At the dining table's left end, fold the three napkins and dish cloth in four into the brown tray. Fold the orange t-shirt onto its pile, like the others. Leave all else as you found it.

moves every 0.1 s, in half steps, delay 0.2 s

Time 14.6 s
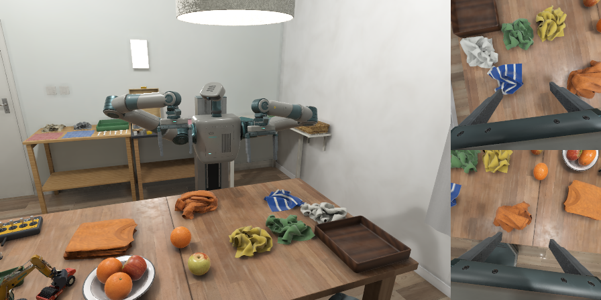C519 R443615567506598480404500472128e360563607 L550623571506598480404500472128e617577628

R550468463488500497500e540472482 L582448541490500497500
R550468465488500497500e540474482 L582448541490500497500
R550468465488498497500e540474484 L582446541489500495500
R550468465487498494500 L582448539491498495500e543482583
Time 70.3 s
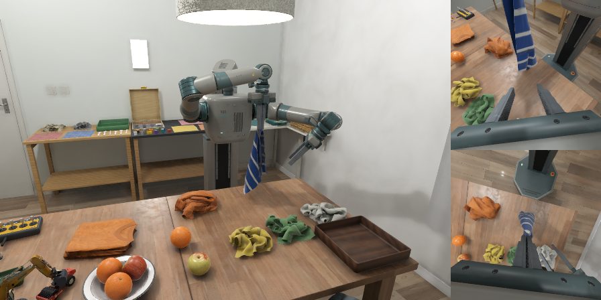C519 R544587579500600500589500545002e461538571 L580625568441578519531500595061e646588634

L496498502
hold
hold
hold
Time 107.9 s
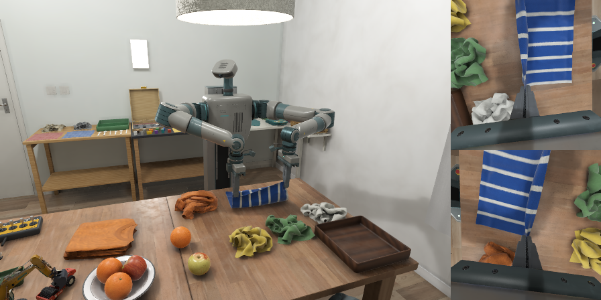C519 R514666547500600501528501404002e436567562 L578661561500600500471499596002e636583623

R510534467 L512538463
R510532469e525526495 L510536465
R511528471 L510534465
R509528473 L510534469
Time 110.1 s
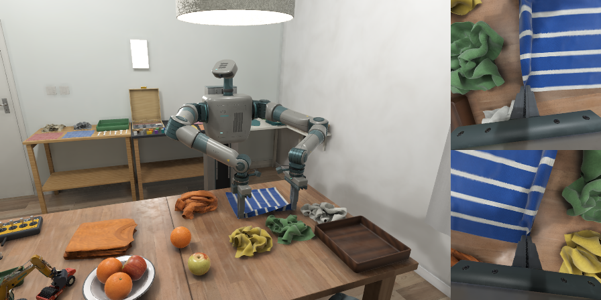C519 R519682531500600500529500404011e446581560 L583677544500600500471500596002e627593616

R503500492500500500508
R503498490
R503498490498500498507
R503500490
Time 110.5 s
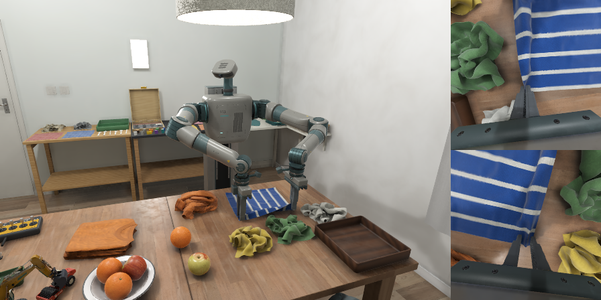C519 R519682530500600500529500404023e447581560 L583677544500600500471500596002e627593616

R503500490500500500508
R503500492
R503498492500500500507
R503498492
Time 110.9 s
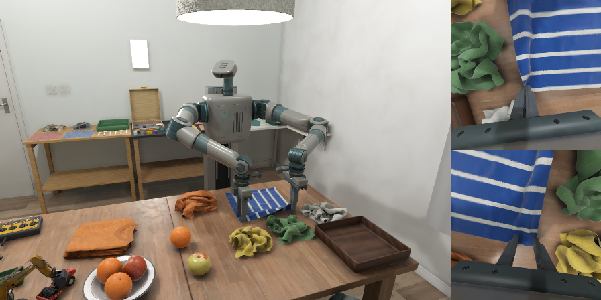C519 R520682528500600500529500404038e448582560 L583677544500600500471500596002e627593616

R503498492
R501500494
R500496498
R500484502e506490501
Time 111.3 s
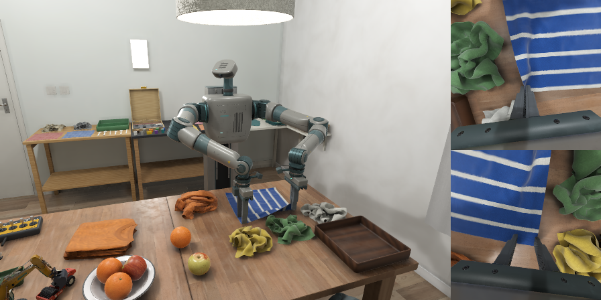C519 R520682526500600500529500404045e448583560 L583677544500600500471500596002e627593616

R500474502
R500474502
hold
hold
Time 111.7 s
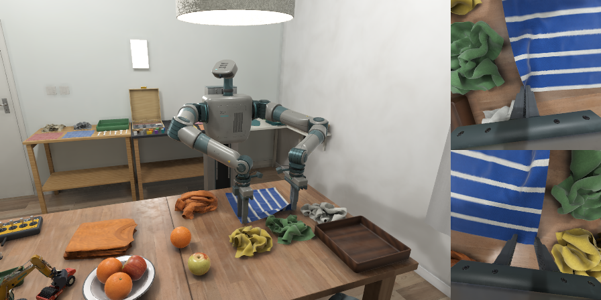C519 R521679526500600500529500404045e448580560 L583677544500600500471500596002e627593616

hold
R500502498500500500490
R503506494500500500480
R505508491
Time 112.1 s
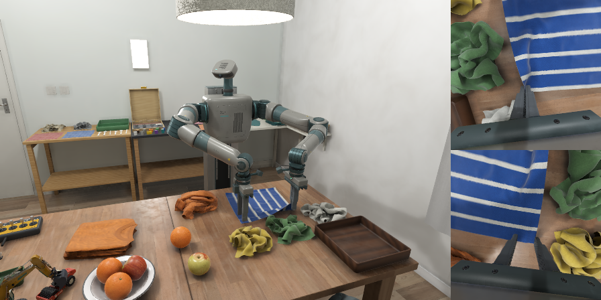C519 R520679526500600500529500404037e448580560 L583677544500600500471500596002e627593616

R505510491500502500500
R503510492
R500510498
R500508500
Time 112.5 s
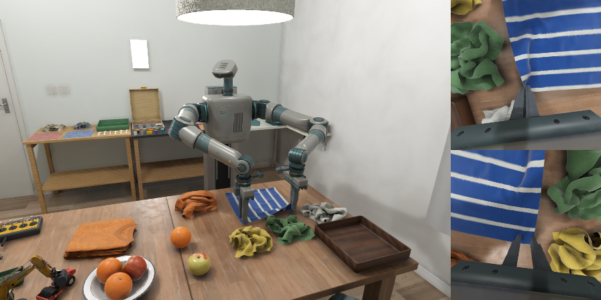C519 R521681524500600500529500404025e450582560 L583677544500600500471500596002e627593616

R498508502
hold
hold
R498502502500500500495
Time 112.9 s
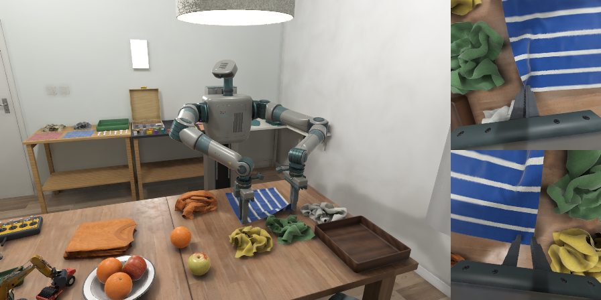C519 R521682524500600500529500404025e450583560 L583677544500600500471500596002e627593616

hold
hold
hold
R500502502500500500495
hold
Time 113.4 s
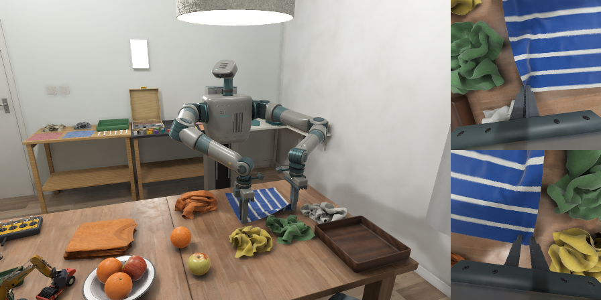C519 R521682524500600500529500404020e450583560 L583677544500600500471500596002e627593616

R500502502500500500495
hold
hold
hold
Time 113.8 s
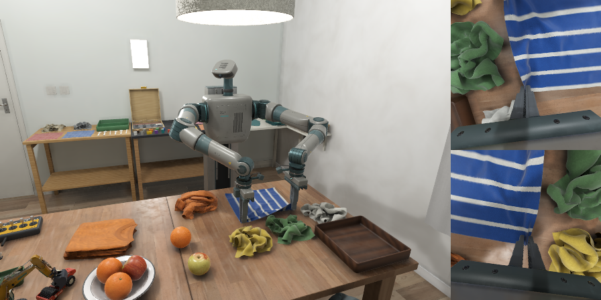C519 R521682524500600500529500404010e450583560 L583677544500600500471500596002e627593616

hold
hold
hold
hold
hold
hold
hold
hold
hold
hold
hold
hold
hold
hold
hold
hold
hold
hold
hold
hold
hold
hold
hold
hold
hold
hold
hold
hold
hold
hold
hold
hold
hold
hold
hold
hold
hold
hold
hold
hold
hold
hold
hold
hold
hold
hold
R498502502500500500497
R498502502500500500497
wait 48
R498502504500500500495
hold
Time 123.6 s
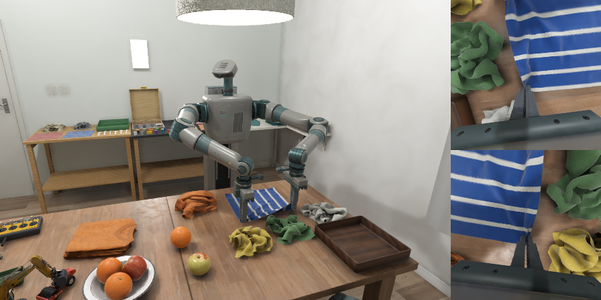C519 R521682524500600500529500404005e450583560 L583677544500600500471500596002e627593616

hold
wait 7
R497492510 L500492504
R496482518 L501488508
R493472523500498502500 L500482514
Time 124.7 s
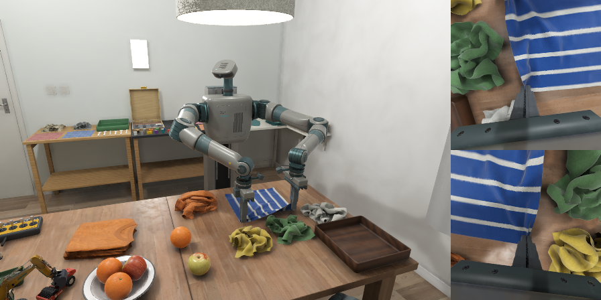C519 R521682524500600500529500404002e450583560 L583677544500600500471500596002e627593616

R493466525 L500478518
R493464527e492474501 L498474520
R493464527500500500500 L498474520
R493462529498500500500 L497472524498500498500
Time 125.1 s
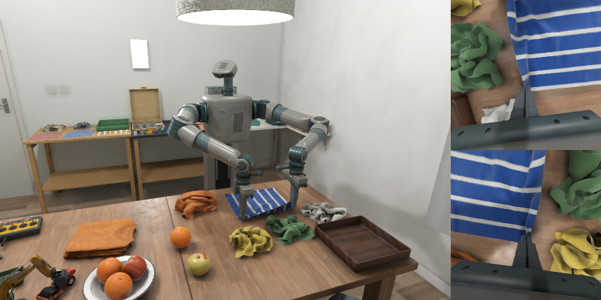C519 R520678527500600500529500404002e447579561 L583674546500600500471500596002e629591617

R490460531496500498500 L495470526496500498500
R490456533494500497500 L493464529494500497500
R490454535494500497500 L490460533494498499500
R490454537494500499500 L490458537494500499500
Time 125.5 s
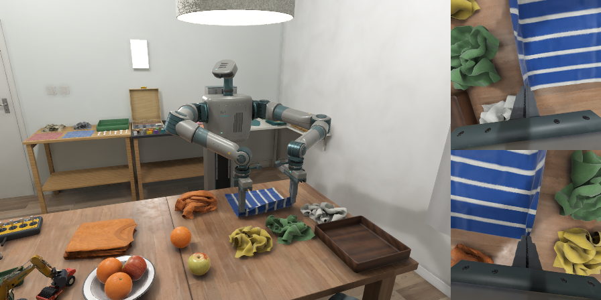C519 R519670533501600497529497404002e443573561 L582669550501600498471503596002e632588620

R490456537494500499500e481464506 L490460539494500497500
R490460537494500497500 L489462541494500497500
R490462539492500497500 L489464541492500497500
R487466541492500497500e487484505 L489466541492500497500e520476518
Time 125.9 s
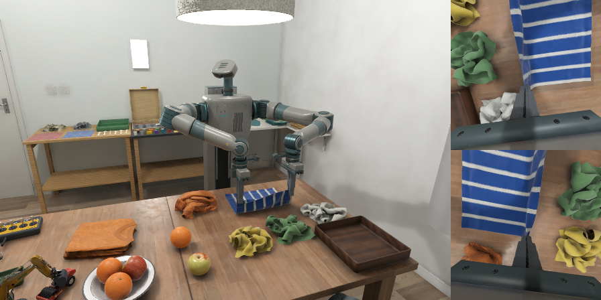C519 R518663538501600494529494405002e438566562 L581663556502600494471506596002e636584623

R487466543492500497500e481474508 L489468543492500497500
R487468543492500497500 L489468543492500497500
R487470545492500497500 L489472545492500497500
R487478547492500497500 L487478547492500499500
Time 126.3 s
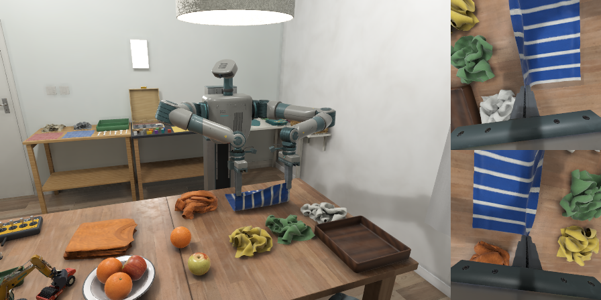C519 R515657546503599488529488405002e433561564 L579656564504599488471512595002e640580627

R487484547490500497500 L486484549492500499500
R486496549490500497500 L486494549490500497500
R486504549488500497500 L486504549488500497500
R486516551488500497500 L488516549488500497500
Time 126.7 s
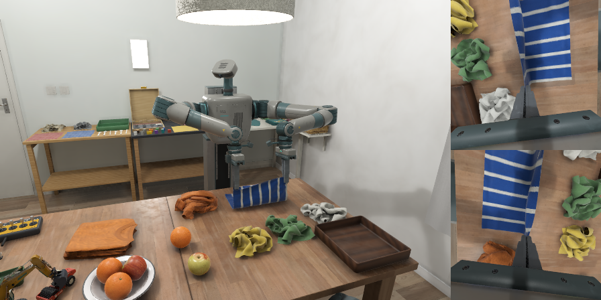C519 R514654553505598483529483406002e430557565 L577654571505599484471517594002e644578631

R486524551488500497500e500504498 L488524551488500497500
R486530549488500497500e505514494 L486530551488500497500
R487532547488500497500e507522493 L487532547488500497500
R487532545490500497500e511524493 L487532545488500497500
